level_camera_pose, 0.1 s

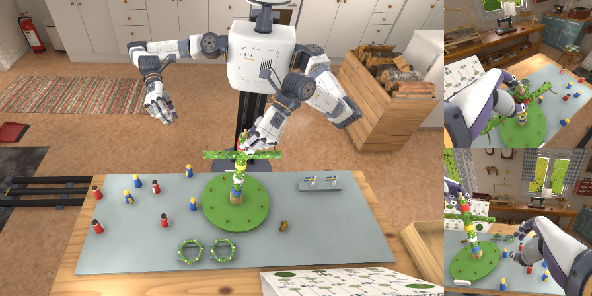R -152 577 691, 54 74 -39, -19 -35 -92, 36, tips 15 21 125, 23 72 126, 6 73 126, -10 40 66, -21 39 60. L 93 542 541, -53 84 12, 22 0 97, 28, tips 15 -23 125, 24 -66 126, 6 -66 125, -10 -43 56, -22 -42 51. Base. Camera 891, 3 72 69, 100 -4 0
R462644423554574461481465408036t500500500i500500500m500500500r500500500l500500500 L523636385447584512522500597028t500500500i500500500m500500500r500500500l500500500 B500500500

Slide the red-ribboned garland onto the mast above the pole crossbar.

Rm501500500r500500499 L524635385447584512522500597031t500503500i500497500m500497500l501501500
